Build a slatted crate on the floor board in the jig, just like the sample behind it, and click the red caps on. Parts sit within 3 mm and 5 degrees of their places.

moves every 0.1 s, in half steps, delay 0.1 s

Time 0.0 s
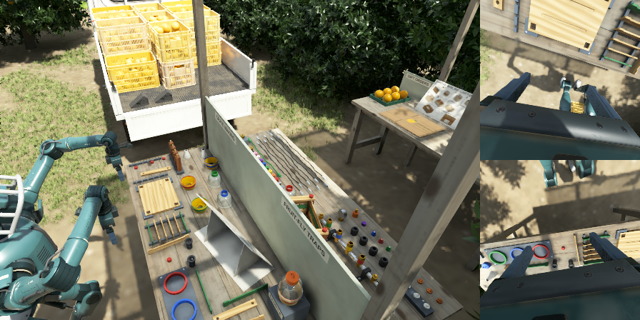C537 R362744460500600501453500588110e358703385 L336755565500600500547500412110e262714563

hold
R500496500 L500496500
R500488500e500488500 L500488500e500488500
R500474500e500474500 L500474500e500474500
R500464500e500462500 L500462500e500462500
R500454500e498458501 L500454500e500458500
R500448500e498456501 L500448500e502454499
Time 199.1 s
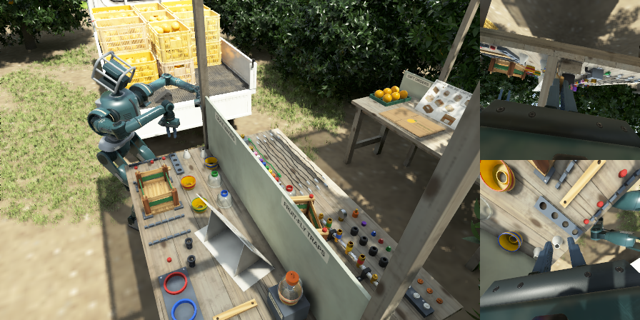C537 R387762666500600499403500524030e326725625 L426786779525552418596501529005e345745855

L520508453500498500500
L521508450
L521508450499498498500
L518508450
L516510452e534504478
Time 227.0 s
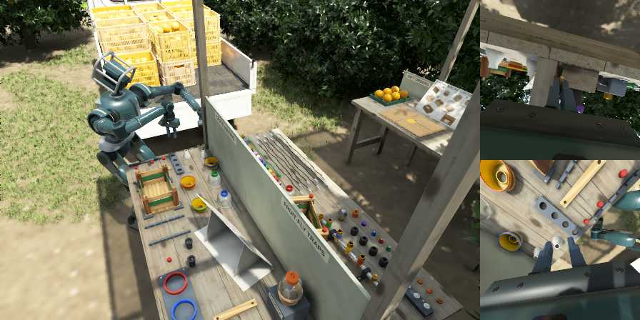C537 R387762666500600499403500524030e326725625 L438806739535542416592501539005e369756836

L497502508
L497502508
hold
hold
hold
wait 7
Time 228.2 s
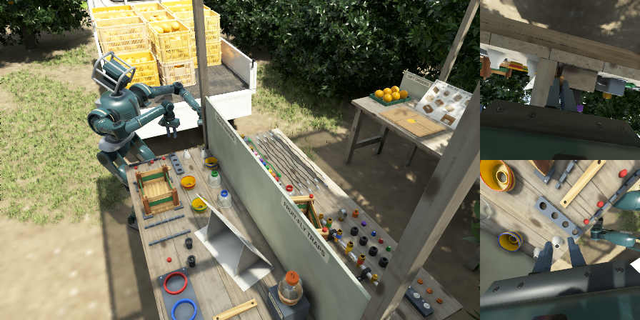C537 R387762666500600499403500524030e326725625 L437806741535542416592501538005e368756837

hold
L502504499
L503508497
L502510496500500500500
L502508496
L503508495
L503506495
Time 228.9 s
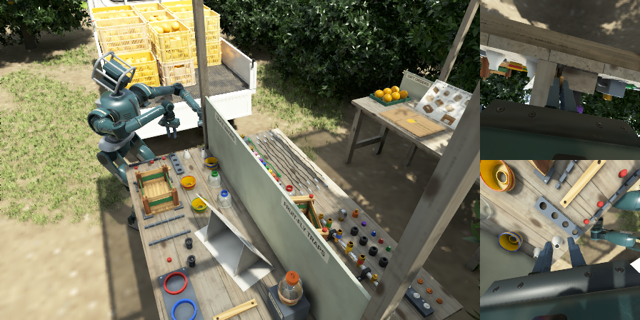C537 R387762666500600499403500524030e326725625 L437808740535542416592501538005e369758836

L502504496
hold
L500502503
L498502507503500500500
L495502510
L494504511
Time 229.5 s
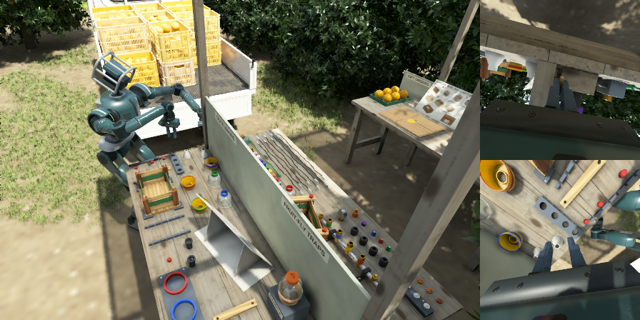C537 R387762666500600499403500524030e326725625 L438808740535542416592501538005e369758836

L495502510
L496502511504500502500
L496502511
L496502511
L497502508
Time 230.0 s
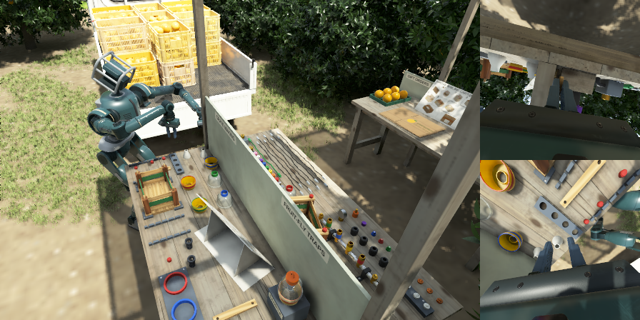C537 R387762666500600499403500524030e326725625 L436808742535543416592500539005e367757838

L497502508
L495502510504500502500
L496502511
L496502511
L495502510
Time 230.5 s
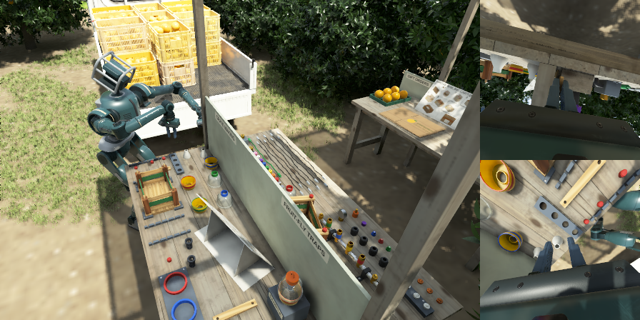C537 R387762666500600499403500524030e326725625 L435808745535544417592500539005e366756839

L495502510
L498502510
L498502510504500502500
L496502511
L495502510
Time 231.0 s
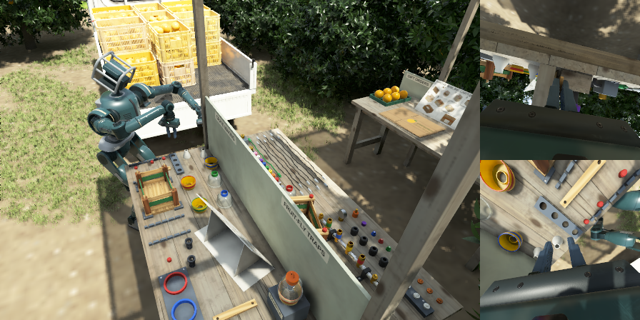C537 R387762666500600499403500524030e326725625 L434809747535544417592500539005e365756841

L495502510
L495502510
L496502511504500502500
L496502511
L495502510
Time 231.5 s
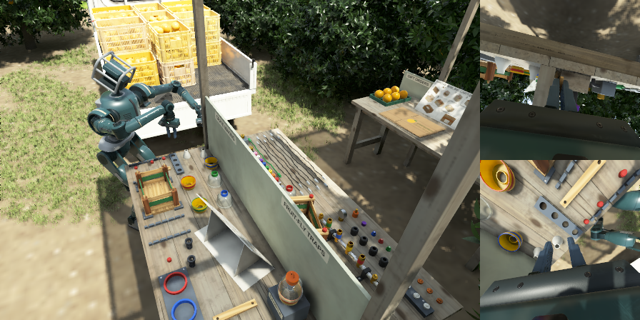C537 R387762666500600499403500524030e326725625 L433809749535545418592500539005e363755842

L495504510
L497502508
L498502507
hold
hold
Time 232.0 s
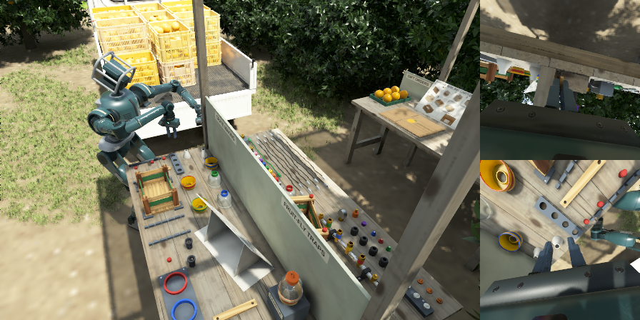C537 R387762666500600499403500524030e326725625 L432809752534546418592500539005e362754843

hold
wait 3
L498502504
L497502508504500502500
L495502512
L495502512
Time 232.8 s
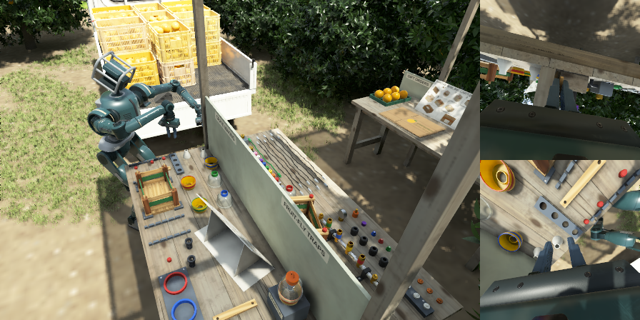C537 R387762666500600499403500524030e326725625 L432809752534546418592500539005e361754844

L496502511
L495502510
L495502510
L495502512504500502500
L496500511
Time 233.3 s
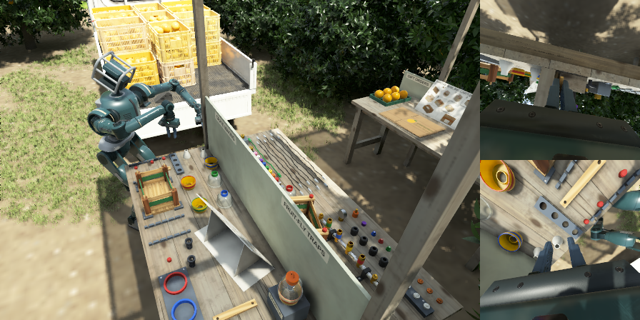C537 R387762666500600499403500524030e326725625 L430809755534547419592500539005e359753845

L496502511
L495502510
L495502512
L495502512504500502500
L496502511
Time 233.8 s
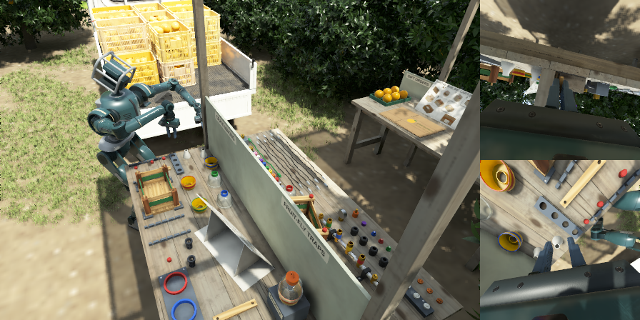C537 R387762666500600499403500524030e326725625 L429809758534548419592500539005e358752847

L495504510
L496502511
L495502512
L496502511504500502500
L495502510
